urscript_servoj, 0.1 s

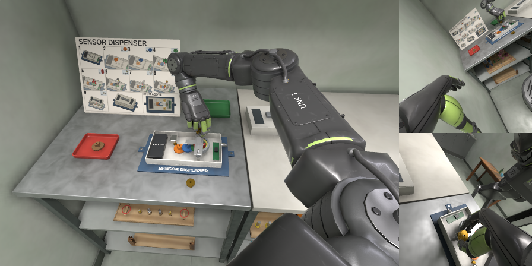R joints 93 38 -109 57 117 -109 -154, 478 -333 875, 2 0 -100, -99 14 -2, 20, tips 15 30 124, 24 63 126, 6 65 126, -10 40 62, -21 39 56. L joints -18 69 70 122 106 -107 -7, 268 415 1075, 0 0 -100, -85 53 0, 96, tips 15 12 123, 21 -106 124, 4 -106 125, -13 -107 122, -28 -104 102. Torso joints 372. Base. Head -36 45. Camera 87 -46 1343, 57 -41 -71, -59 -81 0
servoj([1.6179, 0.6682, -1.9016, 1.0005, 2.0427, -1.9067, -2.6895]) # right
rq_move(203) # right
set_thumb([0.015, 0.030, 0.124]) # right
set_index([0.024, 0.063, 0.126]) # right
set_middle([0.006, 0.065, 0.126]) # right
set_ring([-0.010, 0.040, 0.062]) # right
set_little([-0.021, 0.039, 0.056]) # right
servoj([-0.3136, 1.2001, 1.2204, 2.1273, 1.8539, -1.8609, -0.1304]) # left
rq_move(0) # left
set_thumb([0.015, 0.012, 0.123]) # left
set_index([0.021, -0.106, 0.124]) # left
set_middle([0.004, -0.106, 0.125]) # left
set_ring([-0.013, -0.107, 0.122]) # left
set_little([-0.028, -0.104, 0.102]) # left
set_torso([0.372])
set_base([0.000, 0.000, 0.0000])
set_head([-0.6276, 0.7878])

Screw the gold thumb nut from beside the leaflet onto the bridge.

servoj([1.5960, 0.7506, -1.8606, 0.9886, 2.1946, -1.7960, -2.3532]) # right
rq_move(244) # right
set_thumb([0.016, 0.037, 0.123]) # right
set_index([0.023, 0.058, 0.124]) # right
set_middle([0.006, 0.061, 0.124]) # right
set_ring([-0.010, 0.040, 0.060]) # right
set_little([-0.021, 0.039, 0.055]) # right
servoj([-0.3042, 1.1938, 1.2112, 2.1300, 1.8487, -1.8639, -0.1316]) # left
set_torso([0.373])
set_base([0.000, 0.000, -0.0002])
set_head([-0.6254, 0.7876])
